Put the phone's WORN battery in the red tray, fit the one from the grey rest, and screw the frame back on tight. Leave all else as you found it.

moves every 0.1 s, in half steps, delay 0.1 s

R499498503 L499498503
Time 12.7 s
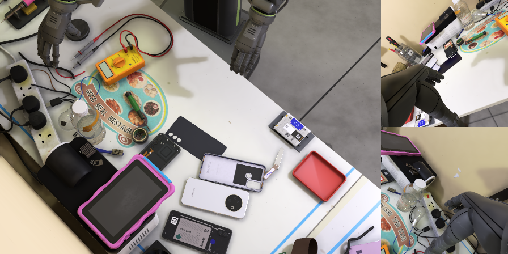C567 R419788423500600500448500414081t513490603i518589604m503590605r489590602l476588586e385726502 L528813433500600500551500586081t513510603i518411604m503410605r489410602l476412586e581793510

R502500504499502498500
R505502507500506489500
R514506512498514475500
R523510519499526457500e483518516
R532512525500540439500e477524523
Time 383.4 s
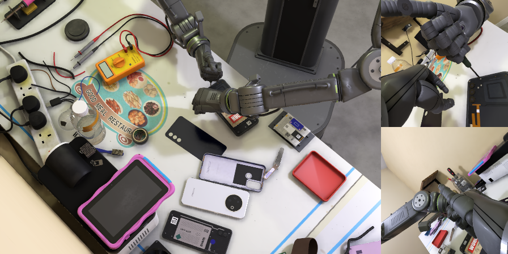C567 R520813420593491465464487407000t558578567i519536550m504535543r490534539l477531542e456784511 L502836407480598507592521468006t513474605i513447605m505463562r492466555l482467550e602781403

R503504518499452498500
R501502517500452500500
R499502518500452500500
R499504518502452499500
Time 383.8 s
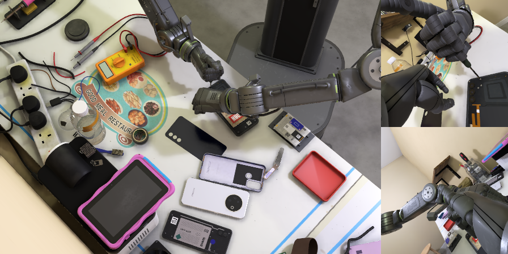C567 R520813424599491492491487401000t558578567i519536550m504535543r490534539l477531542e453779503 L502836407480598507592521468006t513474605i513447605m505463562r492466555l482467550e602781403

R498504516502452499500
R496504517502452499500
R494504518500452500500
R495504515500458500500
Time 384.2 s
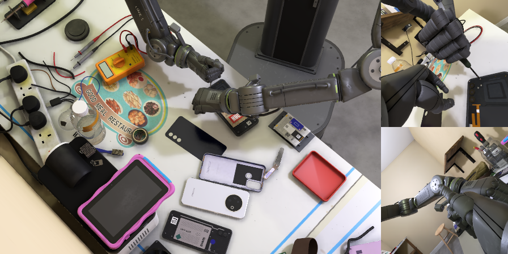C567 R519813427598492519518487402000t558578567i519536550m504535543r490534539l477531542e452777496 L502836407480598507592521468006t513474605i513447605m505463562r492466555l482467550e602781403

R496502512502464499500
R497500508501476497500
R500496504
R502492504
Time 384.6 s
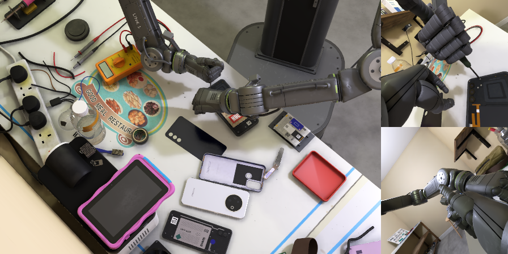C567 R518813429593491535534487407000t558578567i519536550m504535543r490534539l477531542e452777491 L502836407480598507592521468006t513474605i513447605m505463562r492466555l482467550e602781403

R503488503
hold
hold
hold
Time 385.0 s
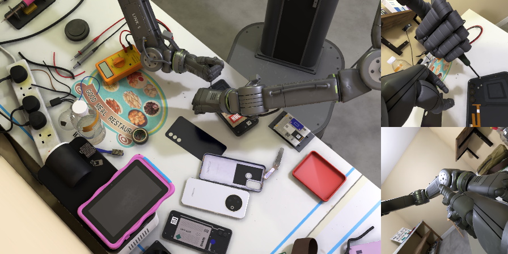C567 R519812429593491535534487407000t558578567i519536550m504535543r490534539l477531542e452776491 L502836407480598507592521468006t513474605i513447605m505463562r492466555l482467550e603781403

hold
hold
hold
R503488501 L491498499517488495500
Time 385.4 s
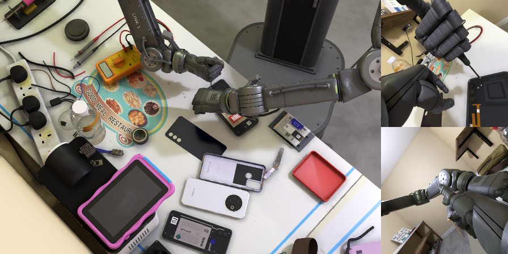C567 R519812429593490535534487407000t558578567i519536550m504535543r490534539l477531542e452776491 L502836407480598507592521468006t513474605i513447605m505463562r492466555l482467550e603781403

R497478499 L481498497537474489500
R470478491501504502500 L474500496549466484500
R441484479500510500500 L474500496553464482500e455502517
R416492470500514500500 L474500496553464482500e455500517
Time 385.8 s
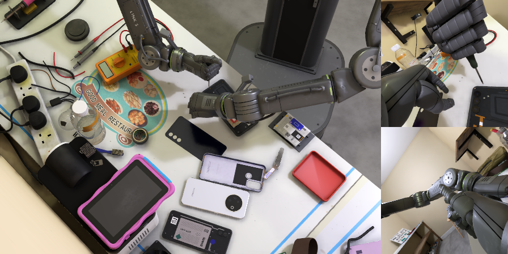C567 R514809428594491533532488406000t558578567i519536550m504535543r490534539l477531542e451774492 L498836406486595528598518489006t513474605i513447605m505463562r492466555l482467550e597782406

R411496468500514500500 L472498496553462482500
R436498477 L474500496553462482500
R469498489 L475502497551464483500
R493498499 L480510504540472487500
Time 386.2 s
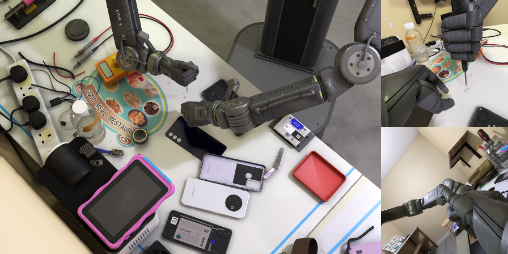C567 R502808423596491527526488404000t558578567i519536550m504535543r490534539l477531542e450773492 L493836406487583554599506515006t513474605i513447605m505463562r492466555l482467550e589782409

R502498499 L485518515527480491500
R506506493 L489526524
R508514484 L493530529
R509520479 L497528523
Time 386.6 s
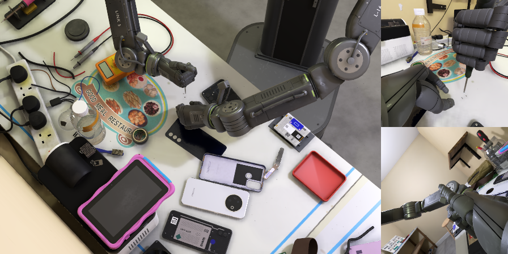C567 R502809422596490527526488404000t558578567i519536550m504535543r490534539l477531542e451774491 L490840410485577563597500524006t513474605i513447605m505463562r492466555l482467550e585784413

R508522477 L500520515
R507520482 L502512510
R507516486
R506510493 Lt499500500
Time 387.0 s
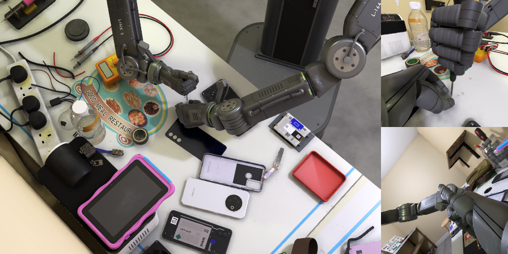C567 R503813418596490527526488404000t558578567i519536550m504535543r490534539l477531542e453777487 L490843411485577562597500524006t514473605i513447605m505463562r492466555l482467550e584786415

hold
hold
hold
Lt498500500i500501500
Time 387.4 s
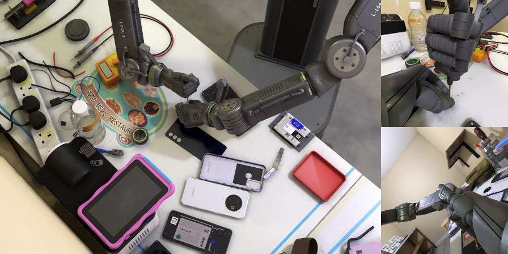C567 R503814418596491527526488404000t558578567i519536550m504535543r490534539l477531542e454778486 L490843412485577562597500524006t514473605i513447605m505463562r492466555l482467550e584786415

hold
hold
hold
R501498502 Lt498501500
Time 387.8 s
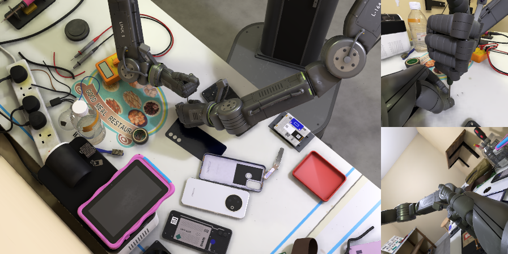C567 R503814418596491527526488404000t558578567i519536550m504535543r490534539l477531542e454778486 L490843412485577562597500524005t513473605i513448605m505463562r492466555l482467550e584786415

R498496501
Lt497501500
hold
hold
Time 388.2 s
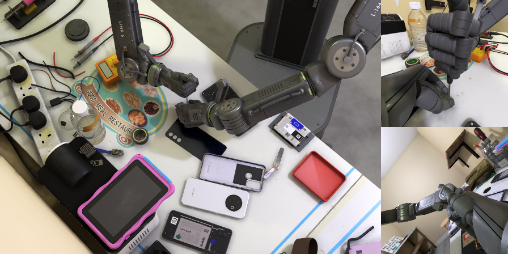C567 R503814418596491527526488404000t558578567i519536550m504535543r490534539l477531542e454778486 L490843412485577562597500524005t513473604i513448605m505463562r492466555l482467550e584786415

Li499499500
Lt498499500i500502500
Lt499495500i501505500
hold
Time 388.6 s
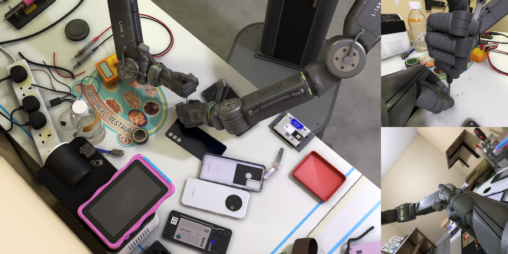C567 R503814418596491527526488404000t558578567i519536550m504535543r490534539l477531542e454778486 L490843412485577562597500524004t513473605i513450606m505463562r492466555l482467550e584786415

Lt499495500i500505500
Lt498494500i500505500
Lt498494500i500505500
Lt498497499i500503499
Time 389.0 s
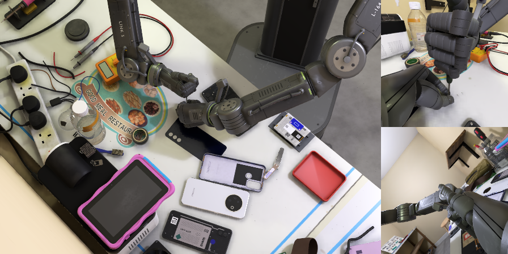C567 R503814418596491527526488404000t558578567i519536550m504535543r490534539l477531542e454778486 L490843412485577562597500524000t514468606i514456606m505463562r492466555l482467550e584786415

Lt499494497i501505498m500500499r500500499l500500499
Lm500500497r500500497l500500498
Lt499493498i501505499
Lm500500497r500500498l501500498
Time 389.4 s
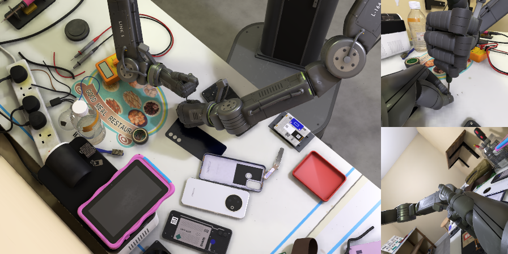C567 R503814418596491527526488404000t558578567i519536550m504535543r490534539l477531542e454778486 L490843412485577562597500524000t515467604i514457605m505463560r492466553l482467548e584786415

Lt498494498m500500497r500500498l500500498
Li501505498
hold
hold
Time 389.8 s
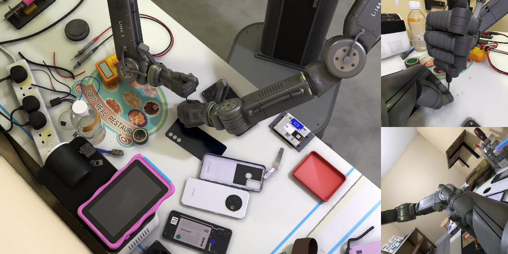C567 R503814418596491527526488404000t558578567i519536550m504535543r490534539l477531542e454778486 L490843412485577562597500524000t515467604i515458605m505463557r492466551l482467546e584786415

R503496501
R502492504 Lr500499499l500499499
R502486504
R502482504
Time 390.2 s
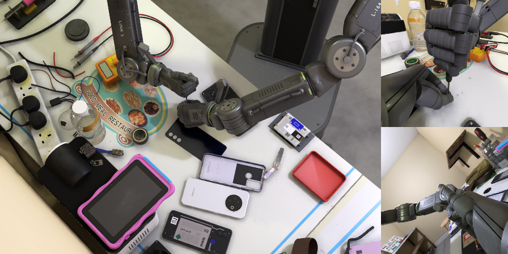C567 R502813418596491527526487404000t558578567i519536550m504535543r490534539l477531542e453777487 L490843412485577562597500524000t515466604i515458605m505463557r492465550l482466546e584786415

R502480506
R500478506 Lt499496499
R500484506
Lt499496499
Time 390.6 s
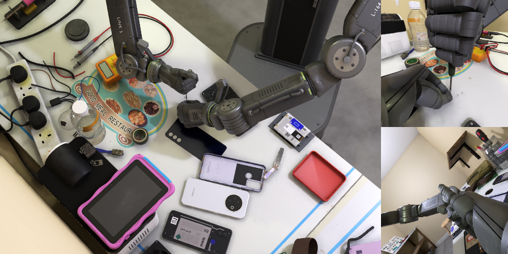C567 R502809419596491527526488404000t558578567i519536550m504535543r490534539l477531542e452775488 L490843412485577562597500524000t514465604i515457605m505463557r492465550l482466545e584786415

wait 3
Lt499499500i500503499m500500501r500500501l501500501
Lt499505500i499496500m500500504r500501504l501501503
Lt499509501i499492500m500500505l500501503
Lt499509501i499493500m500500504r500501504l500501503
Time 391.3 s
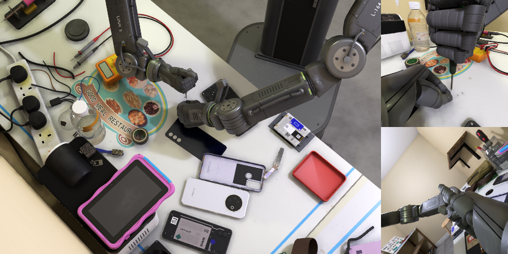C567 R502809419596491527526488404000t558578567i519536550m504535543r490534539l477531542e452775489 L490843412485577562597500524000t514466604i514454605m505463559r492466553l482467547e584786415

Lt498508501i498493500
L503500501t498507500i499495500
R503498501 Li499495500
Lt497505500
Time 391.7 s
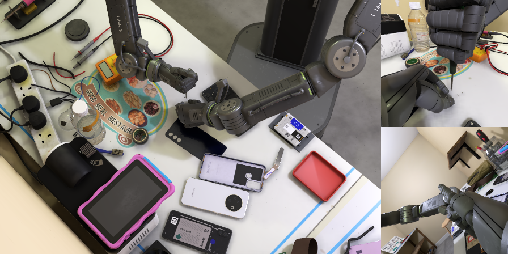C567 R502809419596491527526488404000t558578567i519536550m504535543r490534539l477531542e452775489 L490843412485577562597500524005t514474604i513449605m505463562r492466555l482468550e584786415

Lt498501500i500498500
Lt500488497i502510497m500500499r500500499l500500499
Lt502474490i504523490m500500497r500500498l500500498
Lt504464480i507532480r500500497l501500498
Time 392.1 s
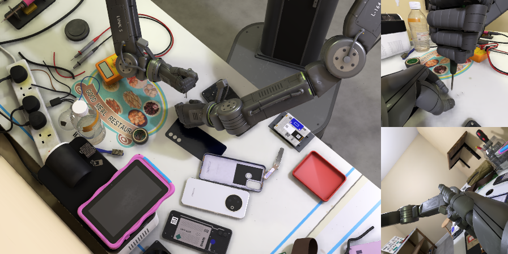C567 R502809419596491527526488404000t558578567i519536550m504535543r490534539l477531542e452775489 L490843411485577562597500524000t514469603i514453603m505463562r492466555l482467549e584786415

Lt504474484i505523485m500500497l501499498
Lt499510504i498491504m500500502r500500502l500500502
Lt500511504m500500502r500500502l500500502
Lt500510503
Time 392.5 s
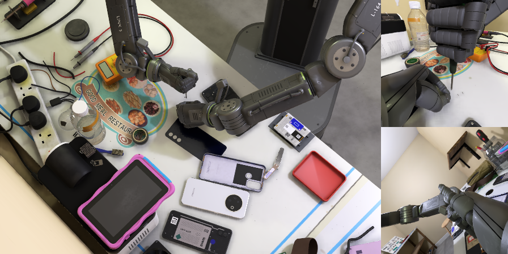C567 R502809419596491527526488404000t558578567i519536550m504535543r490534539l477531542e452775489 L490843412485577562597500524000t513465602i514454604m505463560r492467554l482467549e584786415

L505498502t499508502i499496501m500500501r499500501l500500501
Lt499506501i500496501m500500501
Li499496500
Lt498504500
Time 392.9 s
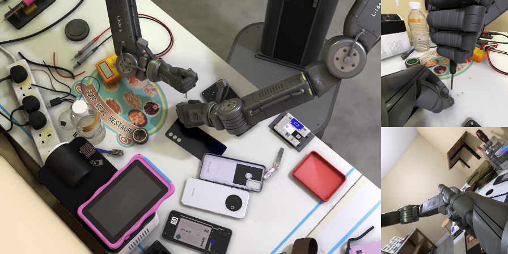C567 R502809419596491527526488404000t558578567i519536550m504535543r490534539l477531542e452775489 L490843412485577562597500524005t514473605i513449605m505463562r491467555l482467550e585786415

hold
hold
hold
R501492508 L502494499
R499488513500506500500 L503488497t498502501i500499501
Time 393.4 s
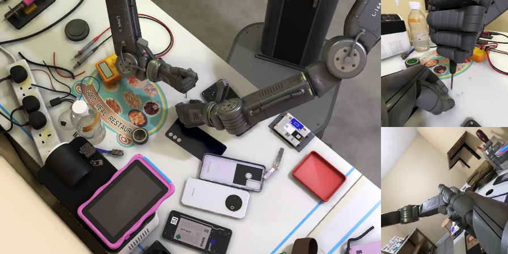C567 R502809419596491527526488404000t558578567i519536550m504535543r490534539l477531542e451775489 L490843411485577562597500524008t513475604i513447605m505463562r491467555l482467550e585786415

R507490506498532501500 L501476493t498501500
R517494493497560499500 L501470491498500501500t500498500i500501500
R523496482500582500500 L502470488489508505500
R520500476500590500500e504516576 L505476487478516509500t501498500
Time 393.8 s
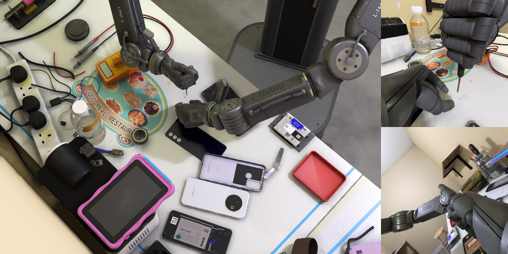C567 R504808417600490500498486401000t558578567i519536550m504535543r490534539l477531542e450774499 L490839410485578561597501523008t512475605i513447606m505463562r491467555l482467550e586784413

R516502476502594499500e518532573 L509482485466524512500i500501500
R513504475502594499500 L514488486458528513500
R510504476504592498500 L516492487452532516500e516486482
R504504479503592501500 L517492489451534516500e520488481
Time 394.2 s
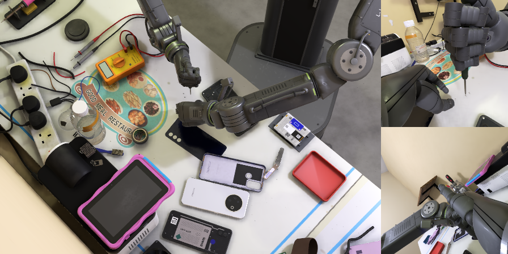C567 R506808411585489448447486416000t558578567i519536550m504535543r490534539l477531542e455782511 L491837407487589544599512506006t512474605i513448606m505463562r491467555l482467550e588782410

R499504481502594499500e590606549 L516492487451534516500e521490483
R493506483502596499500 L517494489451534516500e520494485
R490506487504596498500 L516494487451534516500e522494486
R489508489504596498500 L517494489454532515500
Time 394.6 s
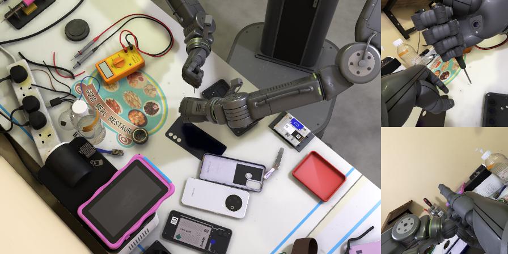C567 R504808406545489412411486456000t558578567i519536550m504535543r490534539l477531542e471799517 L494837403484597519596520480006t512474605i513448606m505463562r491467555l482467550e592780407

R487506495504596498500 L512496493468524511500
R486506497502596499500e661586465 L507498497
R485502500500596500500e687574459
R487504505500592500500e698556454
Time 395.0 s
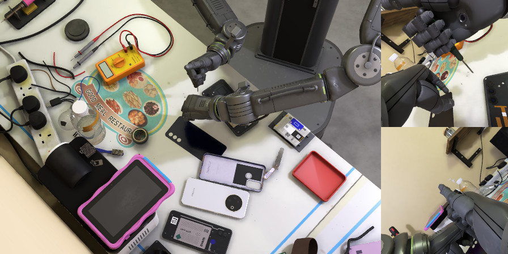C567 R499809405492490401401487509000t558578567i519536550m504535543r490534539l477531542e497814513 L495836402480598507592521467006t512474605i513448606m505463562r491467555l482467550e594780406

R497510508501566497500e657532467
R508518510e599514482
R509518507e547504493
R506512504500504500500r500502499
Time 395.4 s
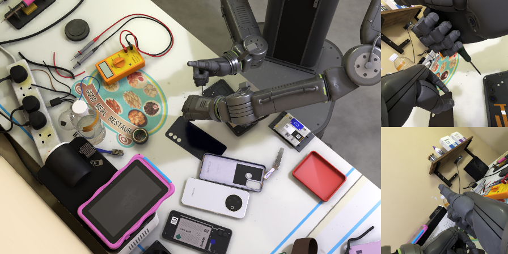C567 R498811406464490407408488537000t558578567i519536550m504535543r490534539l477531542e517819509 L495836402480598507592521467006t512474605i513448606m505463562r491467555l482467550e594780406

hold
hold
hold
R501502502
R501506502
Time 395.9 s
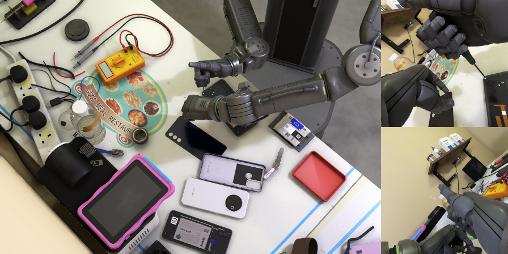C567 R498812406464490407408487537000t558578567i519536550m504535543r490534539l477531542e518819509 L495836402480598507592521468006t512474605i513448606m505463562r491467555l482467550e594780406

R500508500
R500508500
hold
R501502502
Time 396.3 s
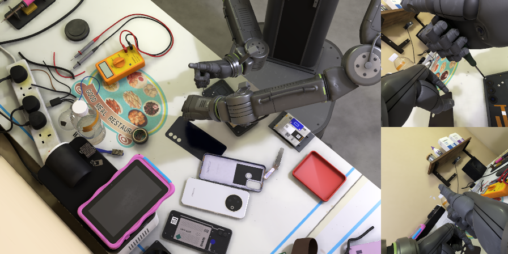C567 R498813406464490407408487537000t558578567i519536550m504535543r490534539l477531542e518819509 L495836402480598507592521468006t512474605i513448606m505463562r491467555l482467550e594780406

Ri500501499m500501501r500501502l500501501
Rm500502501r500501501
hold
hold
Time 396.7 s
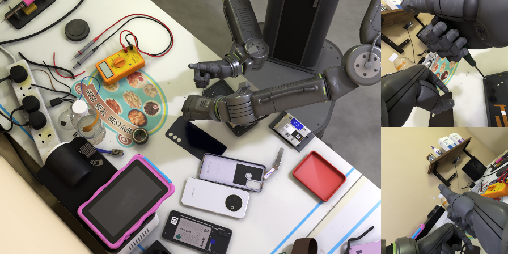C567 R498813406464491407408487537000t558578567i519536550m504535544r490534540l477531544e518819509 L495836402480598507592521468006t512474605i513448606m505463562r491467555l482467550e594780406

R502504504i501502496m500503500r499502498l499501497
R502506504498498501500
R504508505498490501500
R508508503498480501500
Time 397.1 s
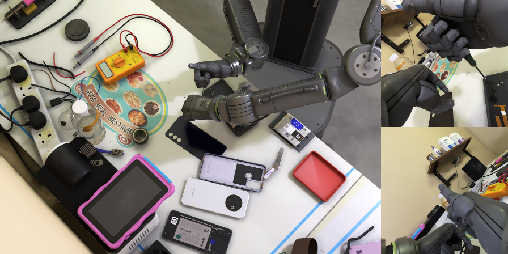C567 R498813406465491407407487536000t558578567i519536549m505535543r489534539l476531542e517818510 L495836402480598507592521468006t512474605i513448606m505463562r491467555l482467550e594780406

R512506502498470501500
R514506503497462499500
R517506504497456499500
R518506506497452499500
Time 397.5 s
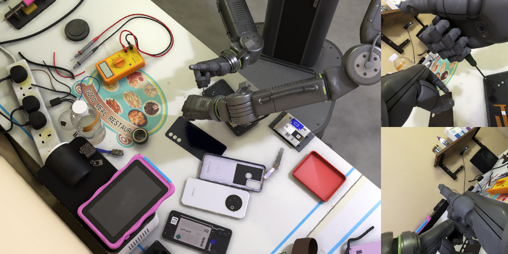C567 R501814406484491402402487517000t558578567i519536549m505535543r489534539l476531542e510817515 L495836402480598507592521468006t512474605i513448606m505463562r491467555l482467550e594780406

R518506506498450501500
R518506506497450499500
R518506507497452499500
R517506510499452498500
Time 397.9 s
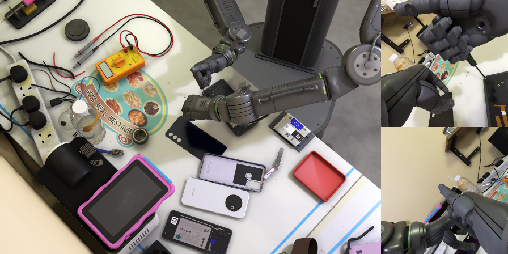C567 R505814406513491401402487488000t558578567i519536549m505535543r489534539l476531542e497813520 L495836402480598507592521468006t512474605i513448606m505463562r491467555l482467550e594780406

R517506510499452498500e414462512
R515506511499450498500e413458504
R514506512497450499500
R514506514497450499500
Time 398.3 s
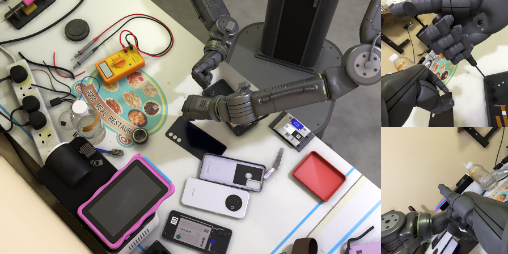C567 R508814408540491409409487461000t558578567i519536549m505535543r489534539l476531542e483807522 L495836402480598507592521468006t512474605i513448606m505463562r491467555l482467550e594780406

R512506514499452498500
R512506514499452498500
R511506515499452498500
R511506517499450498500
